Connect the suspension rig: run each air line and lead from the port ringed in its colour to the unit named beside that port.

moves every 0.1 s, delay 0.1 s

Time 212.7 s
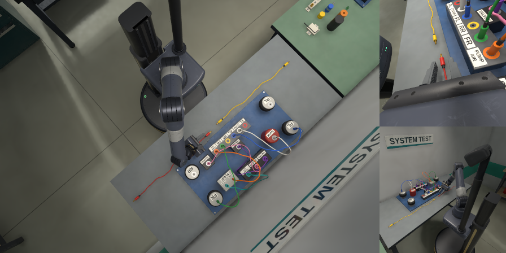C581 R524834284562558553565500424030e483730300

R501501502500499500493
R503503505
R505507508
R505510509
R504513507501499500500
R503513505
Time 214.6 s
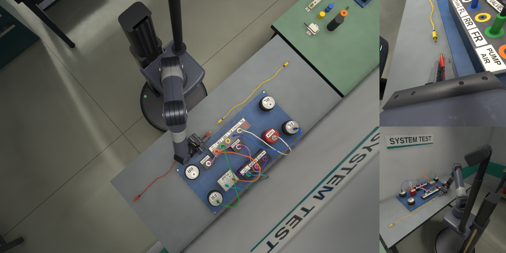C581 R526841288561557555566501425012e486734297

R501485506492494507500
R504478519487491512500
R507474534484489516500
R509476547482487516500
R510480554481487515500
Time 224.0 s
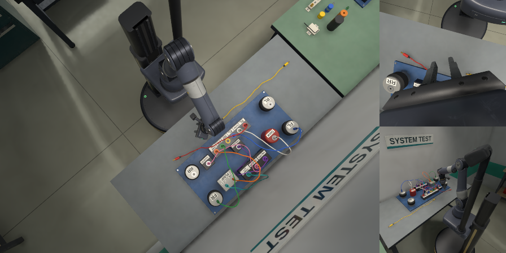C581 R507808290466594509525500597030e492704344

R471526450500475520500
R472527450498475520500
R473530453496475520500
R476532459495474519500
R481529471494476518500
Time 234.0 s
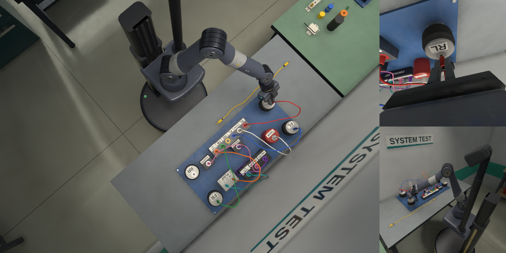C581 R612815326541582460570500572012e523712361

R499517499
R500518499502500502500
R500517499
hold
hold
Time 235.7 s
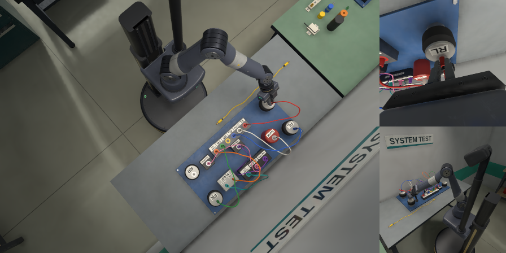C581 R612816326541582460570500572012e524713360

hold
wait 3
R498499500500500499514
hold
hold
hold
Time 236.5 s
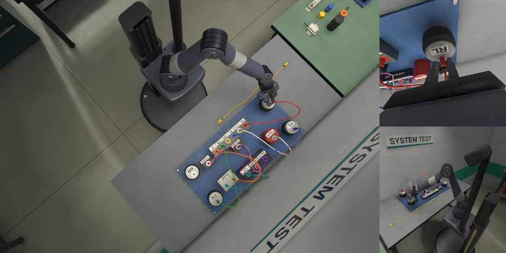C581 R612816326541582460570500572026e524713361

R498498500500500500504
R496491503
R493482506
R489470510
R486459511501499501500
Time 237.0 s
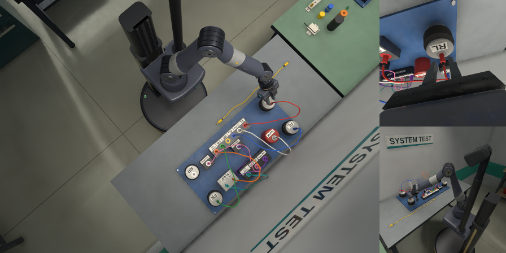C581 R609809329541582460570500572030e518709362

R487449510503495504500
R491445507506491507500
R492442503510486512500
R488447498512481517500
R473462492512478519500
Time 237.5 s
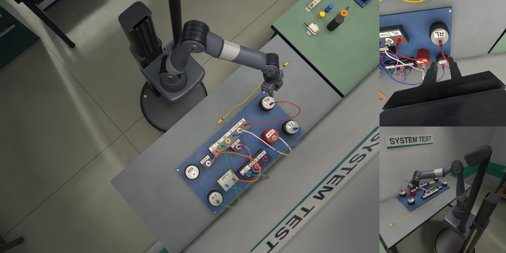C581 R605783332534591475558501582030e506704363

R457482485510478520500
R448504481508479521500
R448519481507480522500
R449528481505480523500
R450532481503479523500
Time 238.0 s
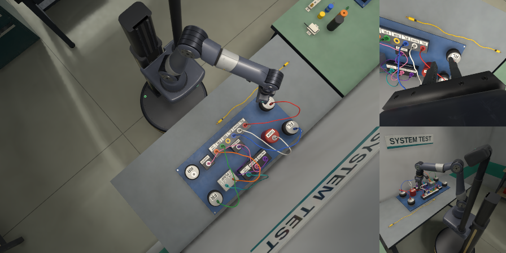C581 R582780324502600499521501598030e504704358

R453535482502480522500
R456538483500480523500
R459543484498479523500
R464545486496480522500
R469550488494480522500
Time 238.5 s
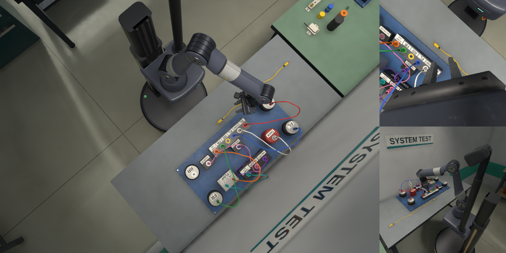C581 R558801315463593493482500598030e511707352

R475552489492479522500
R482552492491479521500
R488548494490480519500
R493540497489481517500
R497527498489484514500
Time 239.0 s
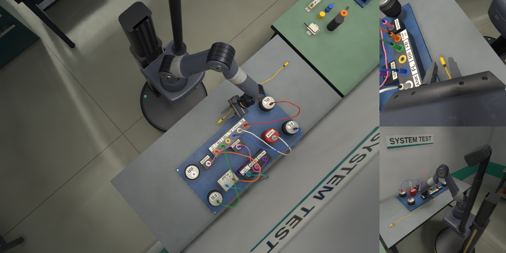C581 R548828311439569461446500584030e531719350

R498515499493489509500
R498507500497494504500
hold
R499500500499500500500
hold
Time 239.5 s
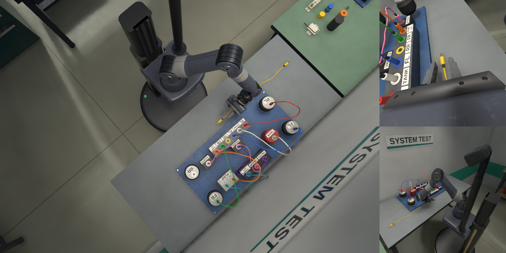C581 R547834310438557446435500576030e541727353

hold
R497501497501500500493
R496503495
R494507492
R492511491
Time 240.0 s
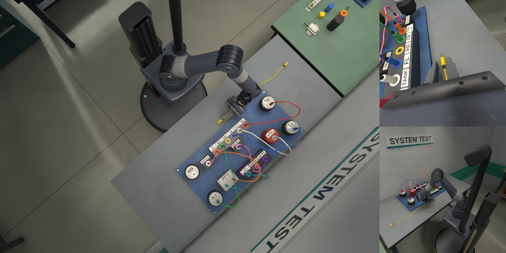C581 R546835308438557446435500576023e542728351

R493513492
R496513495
R497509497500501499500
R498505499
hold
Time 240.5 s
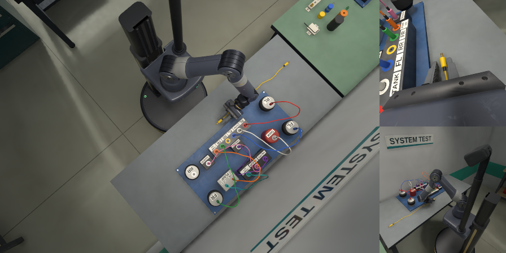C581 R545841306438557447435500576023e544732349

hold
R499502500501500500477
hold
R500502498500499499500
hold
hold
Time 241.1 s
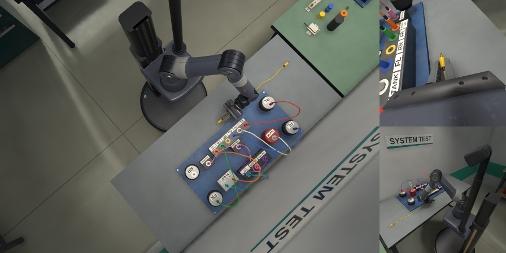C581 R544841306437557447435499576012e544732349

hold
R499495499504501495500
R499486499508503490500
R497472499512506484500
R494462500515507480500
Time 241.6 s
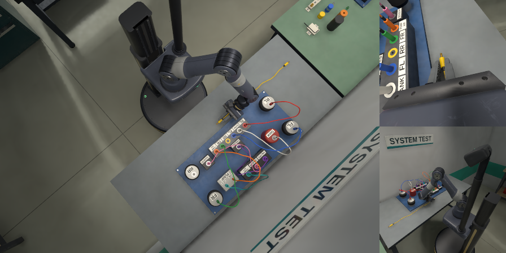C581 R544835306444571457439500579012e534722348

R486456502516507478500
R478457505516507477500
R467465508515508477500
R459475508514508477500
R457484501514508476500
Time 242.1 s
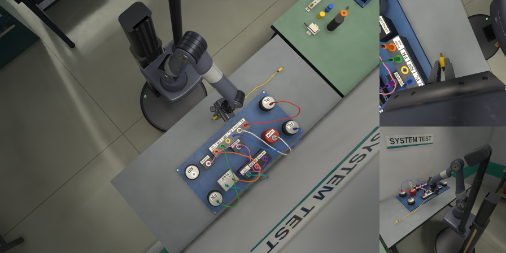C581 R530815309477597487451500587012e494702355

R465490492513507476500
R492492478512507476500
R519493466511507475500
R535495461511507475500
R538495463510507474500
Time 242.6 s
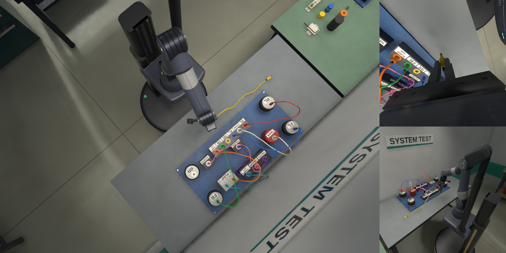C581 R530811297523597510464499593012e487702350

R538497465509507475500
R538500466507507477500
R537505468504505484500
R532510473502502492500
R523516482
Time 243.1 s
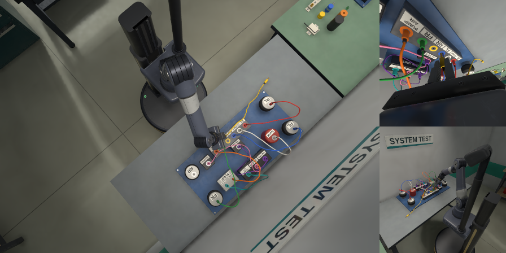C581 R548812280554583515473500596012e492708333

R512518492
R504513499500500499500
R501506501
R499502501
R500502501
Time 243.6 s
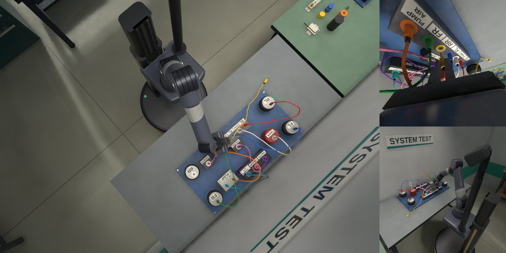C581 R553819276555582516473500596012e496713324

hold
hold
R499500500
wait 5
R500499502
hold
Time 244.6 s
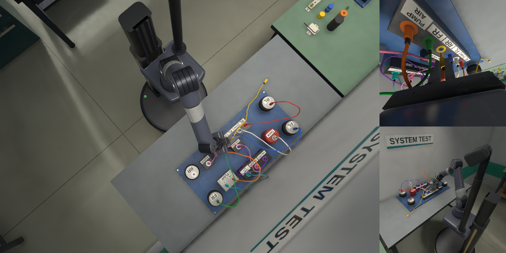C581 R553819276555582516473500596012e496713324

hold
hold
R500503501
R501506502
R501508502
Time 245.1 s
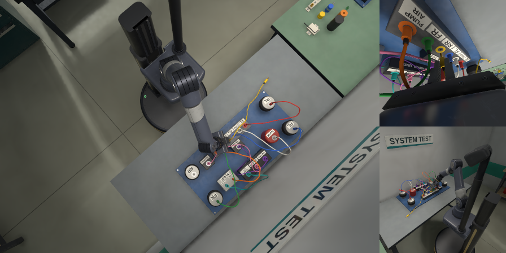C581 R553821277555582516473500596012e497714324

R500507502
R499506501
R499506500
R499506500
R500507501
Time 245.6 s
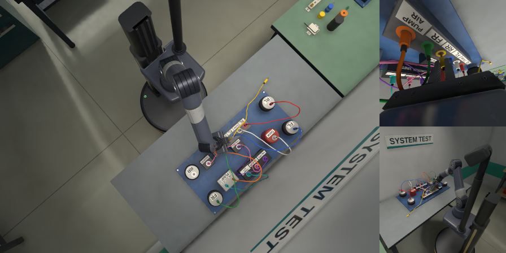C581 R553824277555582516473500596012e498715322

hold
hold
hold
hold
R500509501500500501500
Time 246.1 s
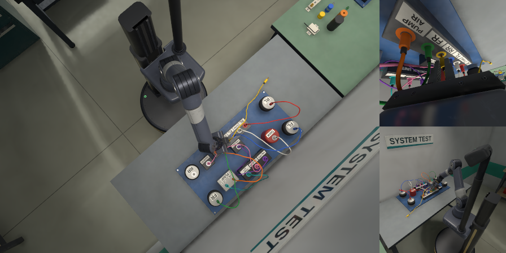C581 R553824277556582516473500596012e498715322

R500514501500500502500
R500515501
R500517501500500502500
R501518501500500503500
R501517501
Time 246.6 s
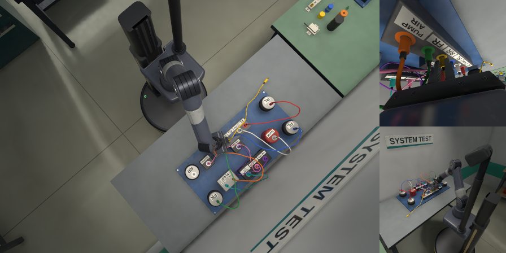C581 R553827277555582515473501596013e498716320

R501515501
hold
R500510501
R500506501501500501500
R500502501
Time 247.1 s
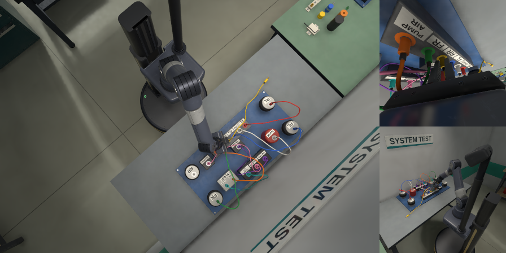C581 R553827277555582515473500596012e499716320

R500498501501500500500
R500497501
hold
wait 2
R499499501500500500500
hold
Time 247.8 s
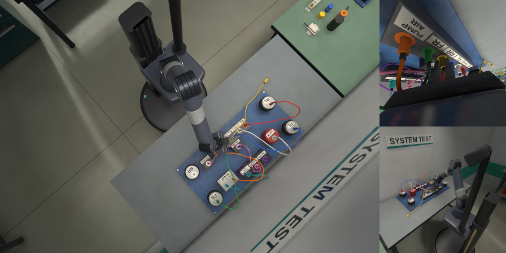C581 R553827277555582515473500596012e499716321

hold
hold
R499499501500500500500
hold
hold
hold
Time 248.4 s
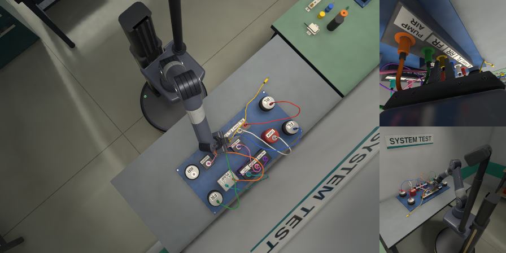C581 R553827277555583514473501596012e498716321

R499499501500500500514
hold
hold
R500500498
R499498497500500500504
R495491497501499499500
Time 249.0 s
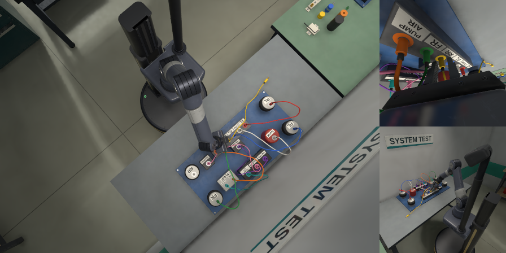C581 R553827278555583514474501596026e498716321

R491480495
R485466493
R483453495500501500500
R485445497500506503500
R490439498499512507500
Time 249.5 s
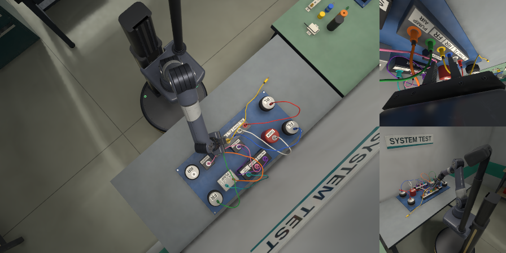C581 R548813275555582515474500596030e493711327

R495436501499520511500
R500438505500525514500
R509441513501528515500
R517448523502529515500
R527463536504529515500
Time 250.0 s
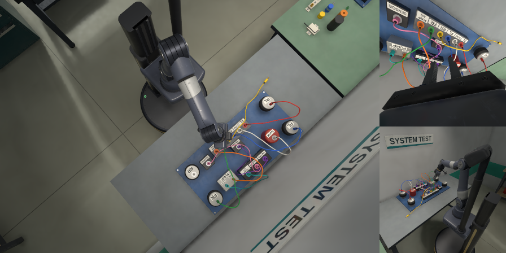C581 R548777278536593494517499599030e486701355

R534481544506528514500
R539495549508529514500
R539505550509529513500
R538510549510529512500
R539511550512529511500
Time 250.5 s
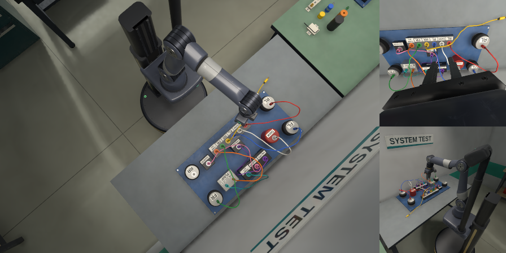C581 R565770300509599493560500580030e493702356

R539512550513529510500
R539512550514529508500
R539511551515529506500
R539511551516529505500
R538513549517529503500
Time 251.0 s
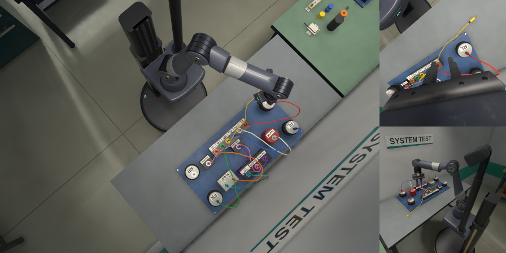C581 R586776327493599515593501538030e513708353

R537517547517529502500
R535525545518529500500
R533534542518529498500
R527543534517529496500
R521551526516529495500
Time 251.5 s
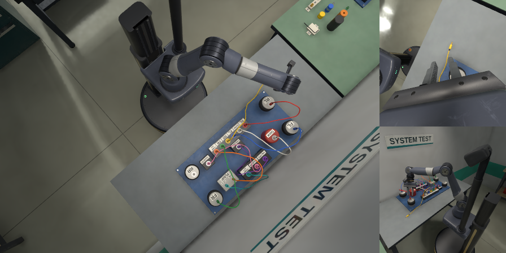C581 R606788352506589544599501486030e525714353

R515558516516530493500
R510562509515530491500
R505558502513529490500
R502554499512529490500
R500544497510528489500
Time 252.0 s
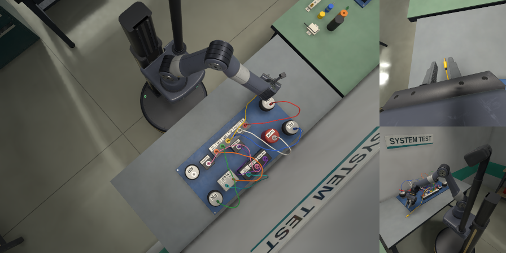C581 R614821363546570554576500435030e532720350

R499533496508525490500
R498520496505517493500
R498510497502510496500
hold
hold
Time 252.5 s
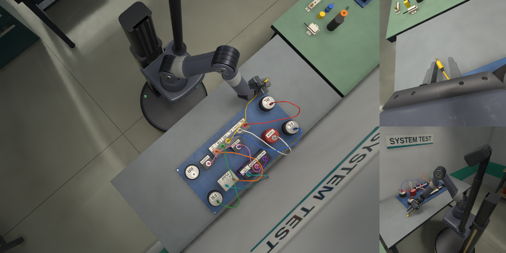C581 R614834362570558542552500414030e537724349

R499500499
hold
hold
hold
R498499499
hold
